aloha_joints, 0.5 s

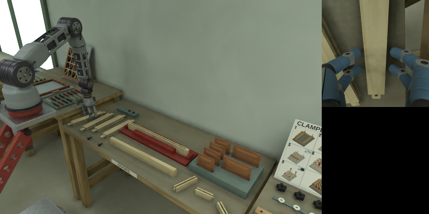R joints -15 63 114 1 4 -67, 600 118 23, -1 0 -100, 16 99 0, 53, tips 18 -34 147, 18 35 147, -18 35 147, -18 -35 147. Torso joints 586. Base. Camera -255 -1232 872, 69 56 -45, 63 -77 1
[-0.259, 1.093, 1.981, 0.017, 0.074, -1.172, 0.42, 0.018, -0.034, 0.147, 0.018, 0.035, 0.147, -0.018, 0.035, 0.147, -0.018, -0.035, 0.147, 0.586, 0.000, 0.000, 0.000]

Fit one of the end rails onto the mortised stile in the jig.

[-0.259, 1.111, 1.972, 0.021, 0.063, -1.176, 0.27, 0.018, -0.023, 0.147, 0.018, 0.026, 0.147, -0.018, 0.025, 0.147, -0.018, -0.026, 0.147, 0.587, 0.000, 0.000, 0.000]
